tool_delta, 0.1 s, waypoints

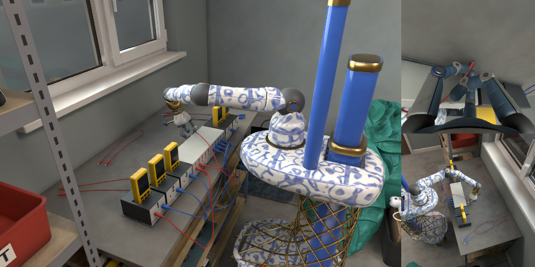R -82 713 1318, 34 94 -2, 52 -17 84, 12, tips 0 -6 141, -18 -10 95, -8 13 147. Base. Camera 1501, -2 47 88, 100 4 0

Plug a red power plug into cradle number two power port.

R491505469500500500498t500513491i500500501m510477489 B499500500
